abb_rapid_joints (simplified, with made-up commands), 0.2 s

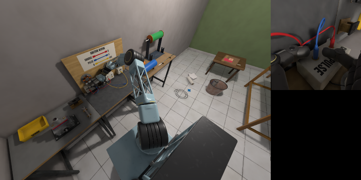R joints 30 67 38 73 13 59 -115, 855 60 50, -5 73 -69, -11 68 73, 25, tips 0 -25 158, 30 113 166, 0 23 160, -30 115 165. Torso joints 531. Base. Camera 1 154 830, 52 -41 -75, -62 -78 0
MoveAbsJ [30.3,67.2,37.6,72.7,12.6,58.8,-115.2], v10, fine, tool0;
g_MoveTo 24.8;
Set_thumb [0.0,-24.6,157.9];
Set_index [30.3,113.5,166.4];
Set_middle [0.0,23.5,159.9];
Set_ring [-30.3,115.2,164.7];
Set_torso [530.8];
Set_base [0.0,0.0,0.0];

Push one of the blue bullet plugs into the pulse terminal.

MoveAbsJ [29.9,67.8,37.5,71.4,12.3,60.4,-115.2], v30, fine, tool0;
g_MoveTo 25.0;
Set_thumb [0.0,-25.6,158.0];
Set_index [30.3,120.9,160.7];
Set_middle [0.0,23.6,160.0];
Set_ring [-30.3,123.3,158.9];
Set_base [0.2,0.0,0.0];
